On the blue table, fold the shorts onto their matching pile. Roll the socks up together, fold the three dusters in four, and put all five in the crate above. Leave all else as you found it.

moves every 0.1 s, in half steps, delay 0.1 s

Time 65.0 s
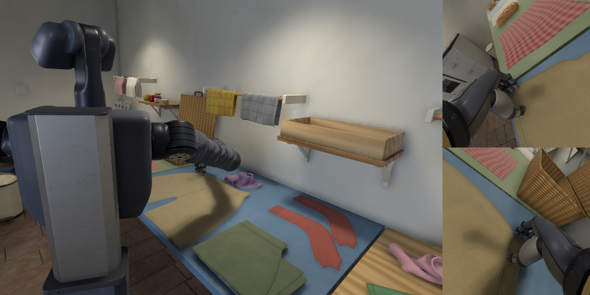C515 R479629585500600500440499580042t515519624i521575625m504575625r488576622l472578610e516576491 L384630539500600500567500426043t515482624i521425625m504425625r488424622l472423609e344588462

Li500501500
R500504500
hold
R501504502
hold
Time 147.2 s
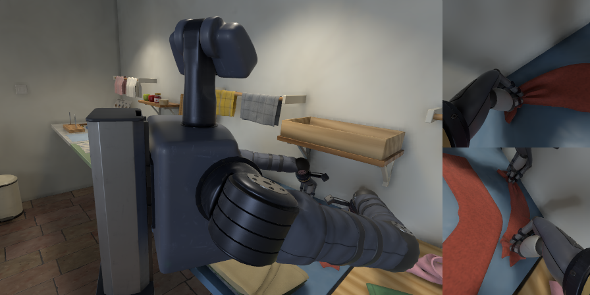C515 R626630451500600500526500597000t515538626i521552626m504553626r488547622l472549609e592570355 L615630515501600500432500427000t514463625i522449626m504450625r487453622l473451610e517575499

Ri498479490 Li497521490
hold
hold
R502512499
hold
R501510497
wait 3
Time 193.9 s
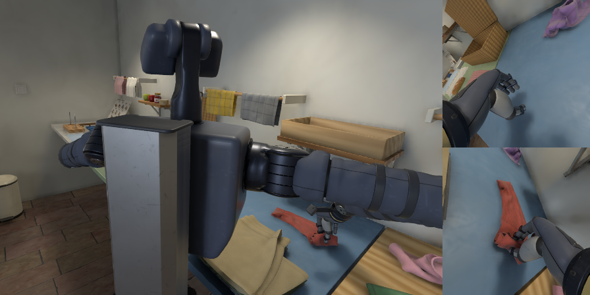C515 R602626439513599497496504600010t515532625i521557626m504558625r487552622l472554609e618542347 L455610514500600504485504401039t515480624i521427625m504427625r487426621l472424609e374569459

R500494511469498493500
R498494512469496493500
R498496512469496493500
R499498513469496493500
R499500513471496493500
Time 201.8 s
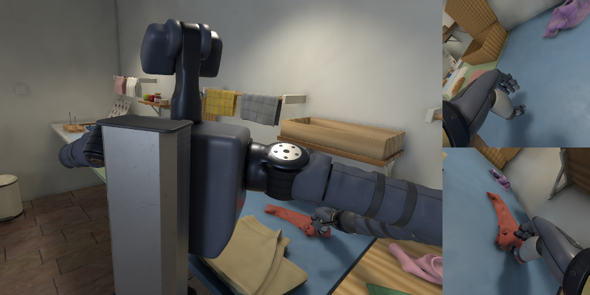C515 R602628453504592538484463591004t516538622i522557625m504557624r488555622l472556610e617551346 L455610514501600504485504401039t515480624i521427625m504427625r487426621l472424609e375569459

R500504500t500508498i499492498m500497500r500497500l500498500
Rt500505499i500494499l500498500
R500502500t500503500i499495499m500498500l500498500
R500502500t500502500r500497500l501498500
R500502500t500502500l501498500
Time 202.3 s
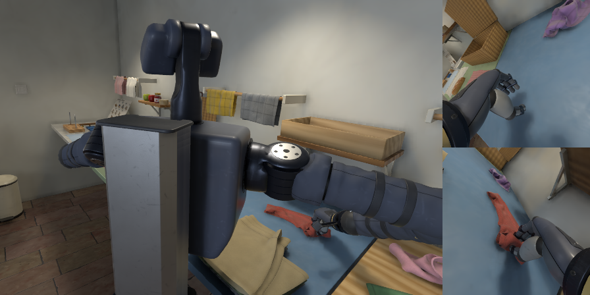C515 R602628453504592538484463591005t516536624i521557625m504556625r488552622l472553610e618550346 L455610514501600504485504401039t515480624i521427625m504427625r487426621l472424609e375569459

R500504500t500501500i500496499
R500502500502500499500t500501500i500497500m500499500
Rt500501500
Rr500499500l500499500
Rm500498500r500498500
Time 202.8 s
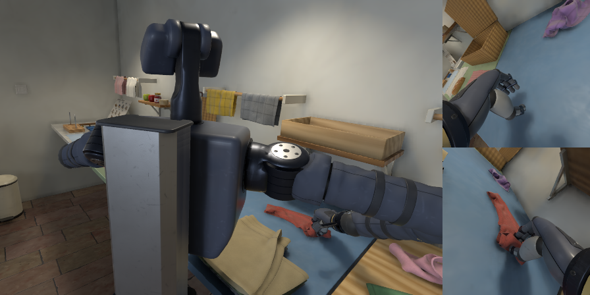C515 R602629453504592539484462591006t516534625i521556626m504555625r487549622l473551610e618550347 L455610514501600504485504401039t515480624i521427625m504427625r487426621l472424609e375569459

Rl500498500
hold
Ri500497499
hold
R503498501497500499500
R501496502494500496500
R497494503489502494500
R498492505486502493500
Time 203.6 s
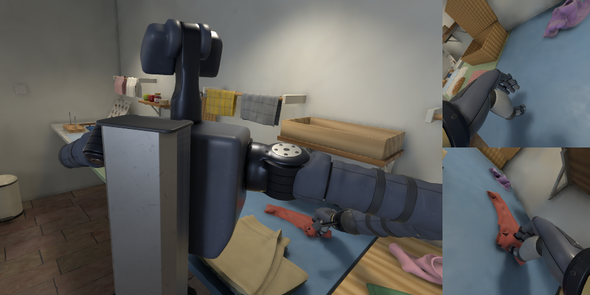C515 R602628453506593536483465592006t516534625i521555626m504554625r487549622l473550610e619545350 L455610514500600504485504401039t515480624i521427625m504427625r487426621l472424609e375569459

R497490508485502489500
R497486508482502488500
R497486508477502486500
R494486511474500485500
R494486511474498485500
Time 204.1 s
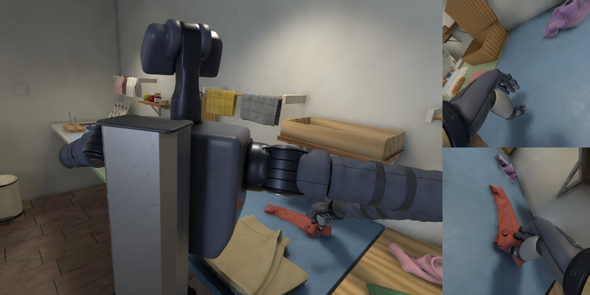C515 R602625454517597519482484597006t516534625i521555626m504554625r487548622l473550610e621543356 L455610514500600504485504401039t515480624i521427625m504427625r487426621l472424609e375569459

R492488512474492485500
R493488514474488485500
R494488518474488485500
R493492518474490485500
R493494520474488485500
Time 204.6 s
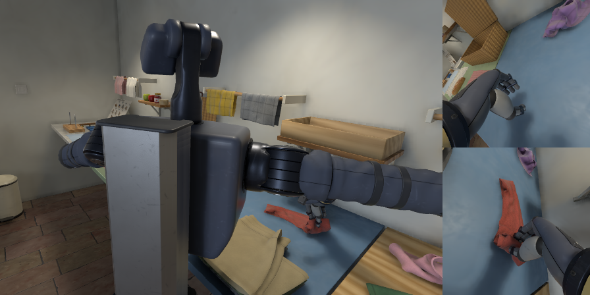C515 R601622457531595497474512596006t516533625i521555626m504554625r487548622l473550610e623547368 L455610514500600504485504401039t515480624i521427625m504427625r487426621l472424609e375569459

R493494520476488484500
R491496521477488486500
R491500521475488487500
R491502521473486487500
R491504521474484489500e492516564
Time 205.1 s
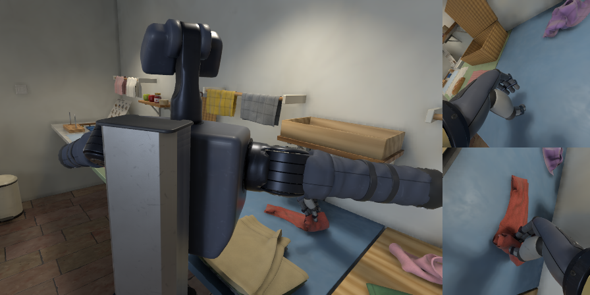C515 R599621462545587479466538586006t516533625i521555626m504554625r487548622l473550610e623550386 L455610514500600504485504401039t515480624i521427625m504427625r487426621l472424609e375569459

R491508521476484489500
R493510518478488490500
R494512518478492490500
R495512515481496491500
R494512511485498491500
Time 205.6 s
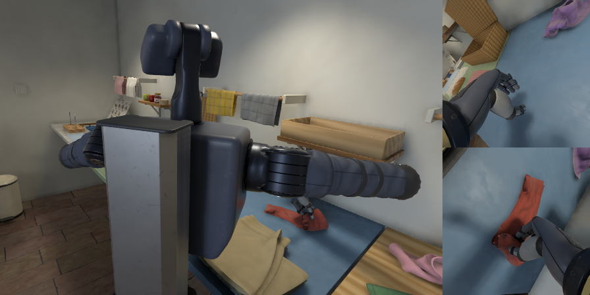C515 R598623467556576466462559571006t516533625i521555626m504554625r487548622l473550610e620554402 L455610514500600504485504401039t515480624i521427625m504427625r487426621l472424609e375569459

R495512509489498494500
R498508505491500495500
R499504503495500498500
hold
hold
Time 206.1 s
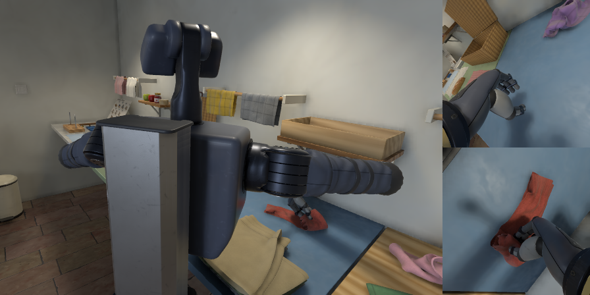C515 R597625468559570461464567565006t516533625i521555626m504554625r487548622l473550610e618555407 L455610514500600504485504401039t515480624i521427625m504427625r487426621l472424609e375569459

R499498503
R498498505t499500500i500501500m500502500r500504500l499504500
R494496511502502499500t499497500i500507500m500508500r500512500l498513501
R491492515t499494500i500511500m500512500r500516500l499517500
R490490517506500500500r500511500l501514500
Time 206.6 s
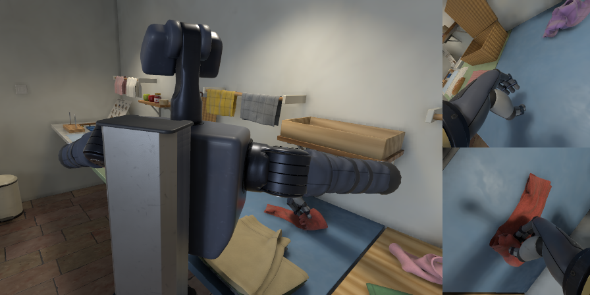C515 R596624471559570461465566566015t515531625i521560626m504561625r487558622l471561610e617555409 L455610514500600504485504401039t515480624i521427625m504427625r487426621l472424609e375569459

R491488519510498502500r500508500l501507499
R489488520513498505500r500504500l501503499
R490486517515498505500
R493484514520498507500
R497482508526498511500
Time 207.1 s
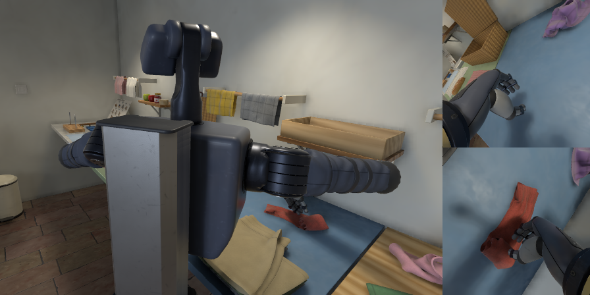C515 R593621476557577472461555574024t515527625i521566626m504566625r487567622l473568609e618554407 L455610514501600504485504401039t515480624i521427625m504427625r487426621l472424609e375569459

R501482497529498512500
R505482491528498510500
R503488492518500507500
hold
hold
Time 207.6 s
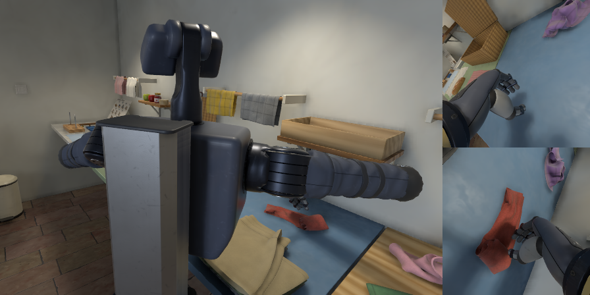C515 R593617476551585488457537583024t515527625i521566626m504566625r487567622l473569609e621553396 L455610514501600504485504401039t515480624i521427625m504427625r487426621l472424609e375569459

hold
hold
R503496492509500507500t500497500i500503500m500503500r500503500l500503500
R507494486519500514500t500489500i500511500m500511500r500510500l500511500
R510492483522500517500t500481500i500519500m500518500r500514500l500519500
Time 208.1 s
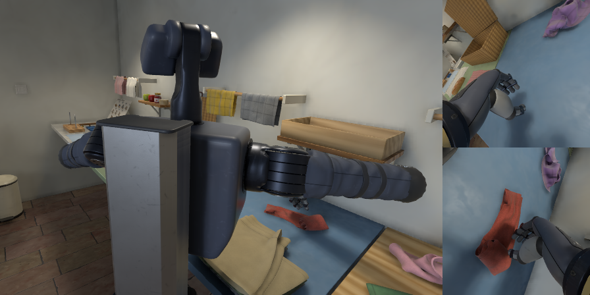C515 R594617475546588494455529585030t515524625i521569626m504570625r487570622l472572609e623552390 L455610514501600504485504401039t515480624i521427625m504427625r487426621l472424609e375569459

R510492483523500519500t500481500i500519500m500519500r500518500
R508494484523502519500l501509500
R508496484523502519500r500508500
R512500482521500519500
R513502479517498521500l500502500
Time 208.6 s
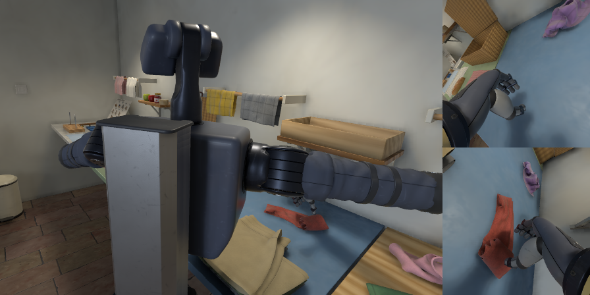C515 R596616471530594513453502588068t515505625i521588626m504589625r487588622l473588609e624549373 L455610514501600504485504401039t515480624i521427625m504427625r487426621l472424609e375569459

R513504479517498521500
R512504482517500521500
R509504485511500517500
R505504491506500510500
R503502497504500505500
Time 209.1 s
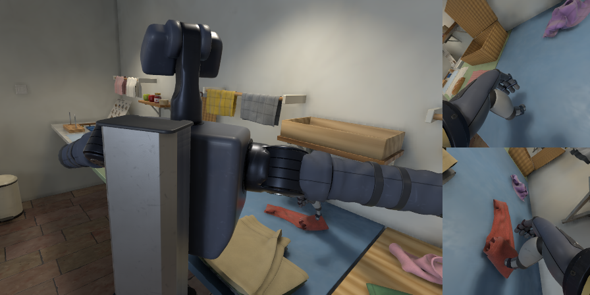C515 R598617467514596526454484587068t515505625i521588626m504589625r487588622l473589609e623546363 L455610514501600504485504401039t515480624i521427625m504427625r487426621l472424609e375569459

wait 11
Re500500500
Re500500500
Re500500500
Re500500500
Re500500500
Re500500500
Re500500500
Re500500500
Re500500500
Re500500500
Re500500500
Re500500500
Re500502500
Rt500499500i500501500m500501500r500501500l499503499e500502500
R503506497502500504500e499500498
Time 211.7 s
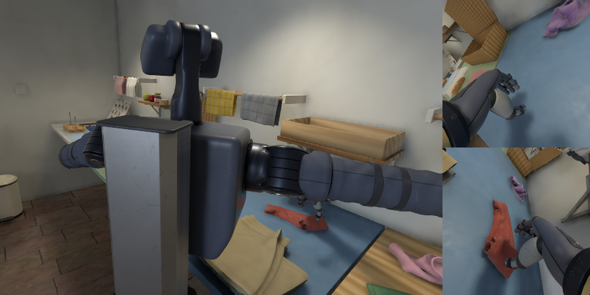C515 R598617467514596526454483587068t515505625i521588626m504589625r487589622l473589609e623546362 L455610514500600504485504401039t515480624i521427625m504427625r487426621l472424609e375569459

R508518494506500510500e498498494
R511528491511500515500e498498494
R515534489511500517500e498502496
R516534491511502517500e498506501
R515530494512502514500e499508503
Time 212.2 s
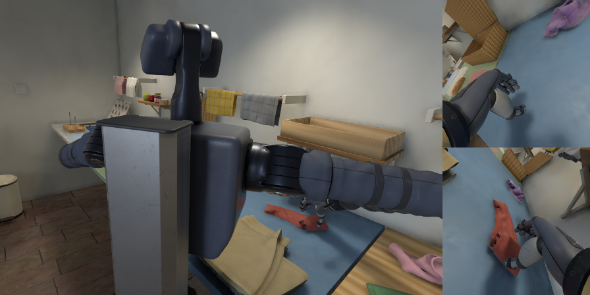C515 R600623465502594533456471585070t515504625i521589626m504589625r487589622l473590609e622546361 L455610514500600504485504401039t515480624i521427625m504427625r487426621l472424609e375569459

R513524495512502512500e495528487
R512518497e496530484 Le500496500
Re496518486 Le499488498
Re496510491 Le500486496
R498498501500500500500e497512493 Le502492495
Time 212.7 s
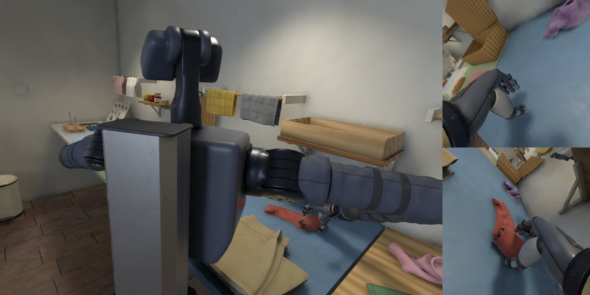C515 R601627465497593538459464584070t514505625i521589626m504589625r487589622l473590609e622548361 L455610514501600505485505401039t515480624i521427625m504427625r487426621l472424609e374569460

Re496514491 Le502496495
Re496516491 Le504496494
Re495518489 Le504498494
Re495518489 Le504498494
Re495518489 Le504498494
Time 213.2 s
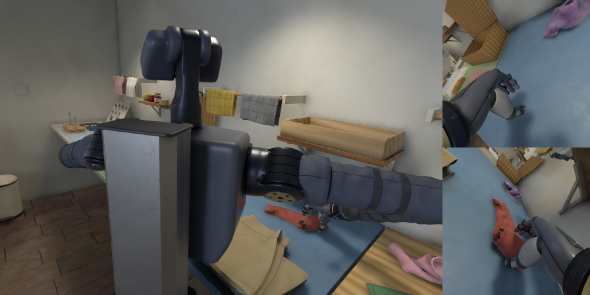C515 R601626465497593538459465584070t515504625i521589626m504589625r487589622l473590609e622548360 L455610514501600504485504401039t515480624i521427625m504427625r487426621l472424609e374569460

Re495518489 Le504498494
Re495518489 Le504498494
R498498501e495518489 Le504498494
Re495522487 Le504498494
Re495522487 Le504498494
Re495520487 Le504498494
Re495520487 Le504498494
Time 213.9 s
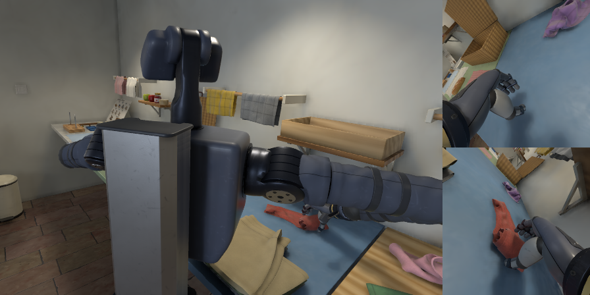C515 R601626465497593538459465584070t515504625i521589626m504589625r487589622l473590609e622548361 L455610514501600504485504401039t515480624i521427625m504427625r487426621l472424609e374569460

Re495520487 Le504498494
Re495520487 Le504498494
Re495520487 Le504498494
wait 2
R500500500t500503500i500497500m500495500r500496500l500496500
R500502500t500510500i500490500m500488500r500489500l500489500
Rm500488500r500489500
R500502500t500509500i500490500m500488500r500488499
R500502500t500509500i500488500m500488500r500488499l499493499
R500504500t500509500i500487500m500488500r500488500l500489500
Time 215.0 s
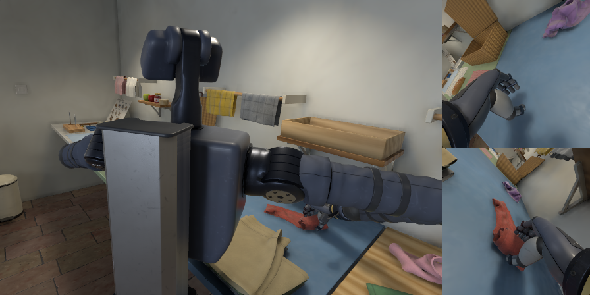C515 R601627465497593538459465584043t515516625i521576626m504573626r487574621l472577609e622549361 L455610514500600504485504401039t515480624i521427625m504427625r487426621l472424609e374569460

Rt500510500i500486500m500487500r500488500l500488500
R502502499503500501500t500512500i500493500m500494500r500495500e498508494 Le499500498
R501502497i500495499r500494500l500494500e498508494 Le499500498
Rt501514496i500490497m501495498r500492500l500491500e497510493 Le499500498
R499502498t503524491i499483495m501490497r500491500l500491500e497512493 Le499500498
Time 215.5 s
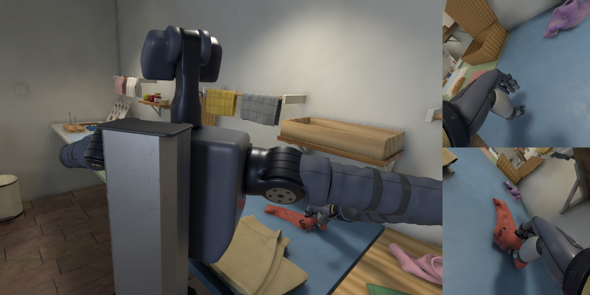C515 R601627465497593538459465584017t515530625i521562625m504562625r487561622l472562609e622549361 L455610514501600504485504401039t515480624i521427625m504427625r487426621l472424609e374569460

R500502500t503526489i499483494m501489496r500493500e497514493 Le499500498
Rt503520493i499487496m500493498e496514491 Le500500500
R502504499t502517494l500498500e496516491 Le500500500
R501506497503500501500t502514495i500489497r500497499e496516491 Le500500500
Rt502512496i500490497m500495498r500496499l500498500e497516488 Le498500501
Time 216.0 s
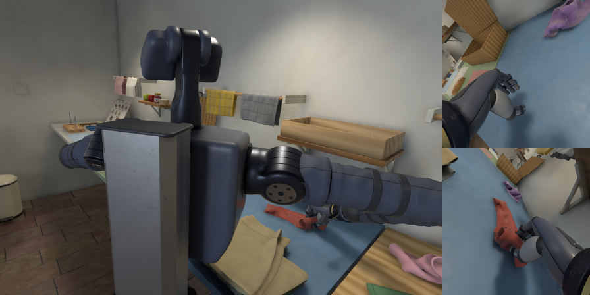C515 R601628465497593538459464584010t515534623i521558625m504558625r487555622l472555609e622550361 L455610514501600504485504401039t515480624i521427625m504427625r487426621l472424609e374569460

Rt501508498i500492498m500496499l500498500e497516488
R501504497503500501500t501506499i499494499e496516491 Le500500500
Rt500505499i499495499m500497500r501497499e496514491
R501504497t500505499l500499500
Rt500504499r501497500
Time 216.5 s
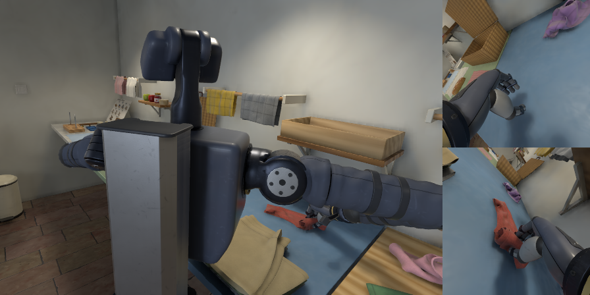C515 R601629465496592539459463583012t515530624i521558626m504557625r487553622l472553609e622552359 L455610514501600504485504401039t515480624i521427625m504427625r487426621l472424609e374569460

R502504499i500496499l500499500
Rt500504499
hold
Rt500504499i500497499
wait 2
R497502499497500499500t500503500
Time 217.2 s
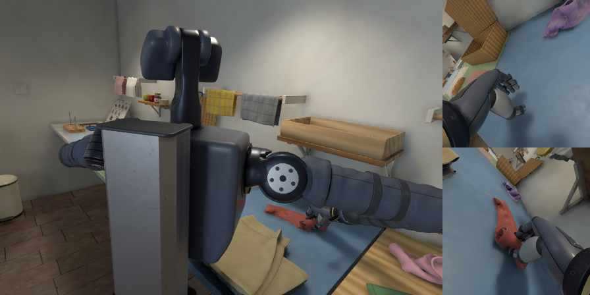C515 R601629465496592539459463583013t515529625i521557626m504556625r488551622l472552609e622553359 L455610514501600504485504401039t515480624i521427625m504427625r487426621l472424609e374569460

R496498502494500496500
R496496502492502492500m500499500
R498494501492502492500r500498499l501499500
R498492501493500494500t500505499m500498500
R496492502491500493500
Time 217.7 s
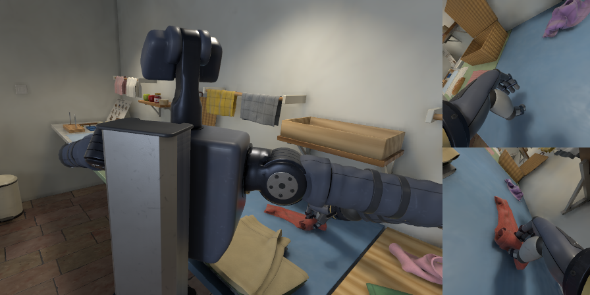C515 R601628465501594535458469585013t515528625i521557626m504556626r488551622l472552609e622550361 L455610514500600504485504401039t515480624i521427625m504427625r487426621l472424609e374569460

R495490504487502490500
R496488506486502488500i500496499
R496488506486502486500
R492486508481500482500
R492484512480496478500l500499500e501530523
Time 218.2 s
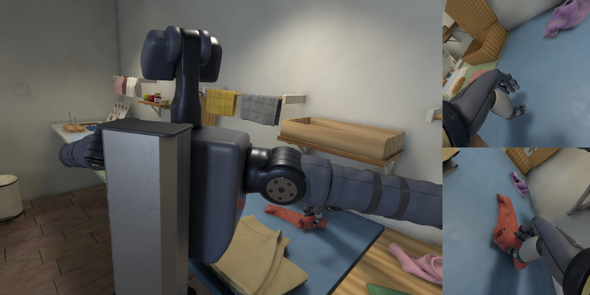C515 R600625466512597522456485589012t515529625i521556626m504555626r487550622l473551609e622554362 L455610514500600504485504401039t515480624i521427625m504427625r487426621l472424609e374569460

R490484513480492478500
R488486514480488478500
R486490514480486478500
R487490516480486478500
R485492515480486478500
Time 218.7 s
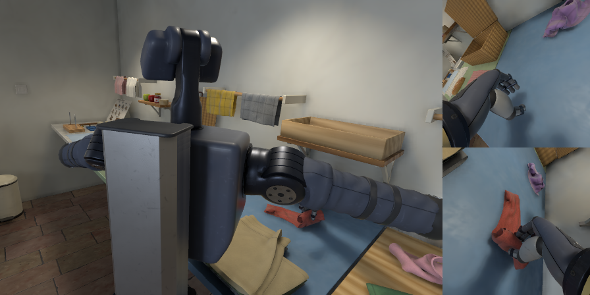C515 R598621469531595506447512584012t515528625i521556626m504555626r487550622l473550609e622565373 L455610514500600504485504401039t515480624i521427625m504427625r487426621l472424609e374569460

R483494516481486480500
R483496516481486480500
R484500518481484480500t500505499
R484502518481482480500
R482504519480482483500
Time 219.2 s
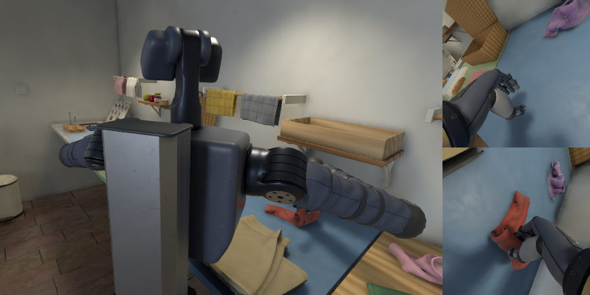C515 R594620473549587495441537572012t515529625i521556626m504555626r488550622l473550609e618574390 L455610514500600504485504401039t515480624i521427625m504427625r487426621l472424609e374569460

R483508516480482483500r500499500
R485510515482484484500
R486512514484490483500
R486512512485494485500e483504546
R489512511488498488500e486498538
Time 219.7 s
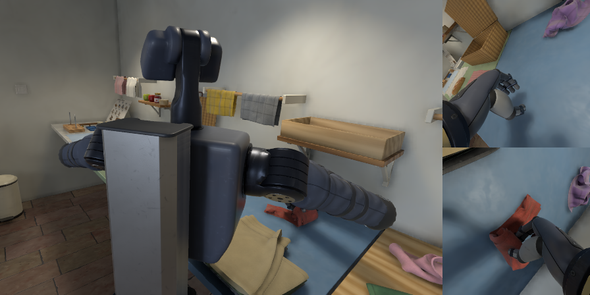C515 R590622477563576488440558555012t515529625i521556626m504555626r487550622l473550609e613578404 L455610514500600504485504401039t515480624i521427625m504427625r487426621l472424609e374569460

R492512508491500489500
R493510505492500492500
R495506504496500495500
hold
hold
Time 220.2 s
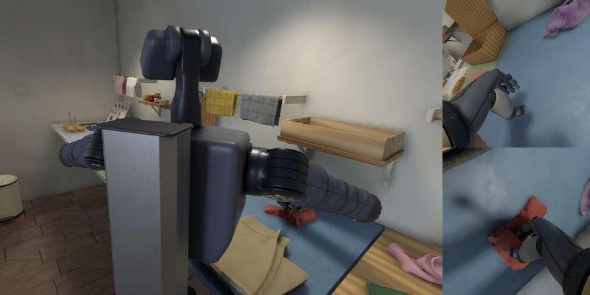C515 R589625479569570483445566550012t515529625i521556626m504555626r487549622l473550609e610578410 L455610514500600504485504401039t515480624i521427625m504427625r487426621l472424609e374569460

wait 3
R502500499
hold
hold
R498498501
R495496504497500499500t500504499i500499500m500501500r500502500l499503500
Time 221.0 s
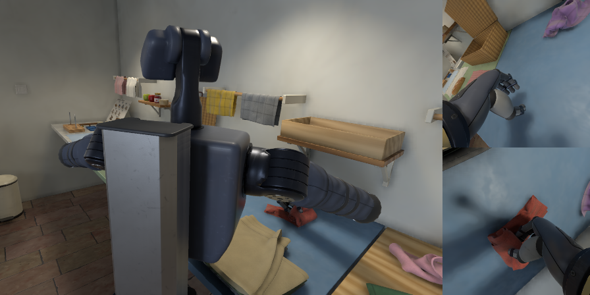C515 R589625479569570483445566550012t515529625i521556626m504555626r487549622l473550609e610578410 L455610514500600504485504401039t515480624i521427625m504427625r487426621l472424609e374569460

R490494508t500501499i500505500m500506500r500510500l498510501
R488494512501498502500t500499499i500509499m500510499r500515500l499516500
R484492513504498505500i500509499m500510499r500512500l500515500
R484488513509498505500t499498500i499508500r500509500l501509499
R484488513509498507500t500499500i500503500m500502500l501504500
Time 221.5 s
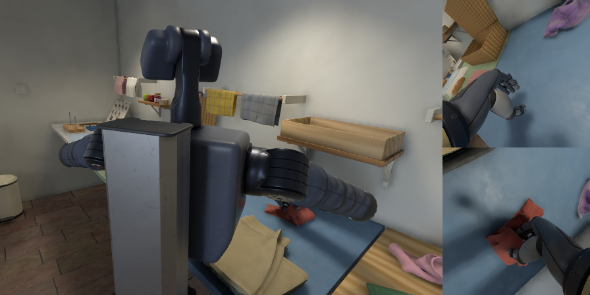C515 R586623481568572485443565551022t515528624i521565625m504565625r487564622l472566610e609578412 L455610514500600504485504401039t515480624i521427625m504427625r487426621l472424609e374569460

R484488513511498511500
R487484510517498515500i500499500
R493482505523498519500
R501480497524498520500
R508482492521500519500
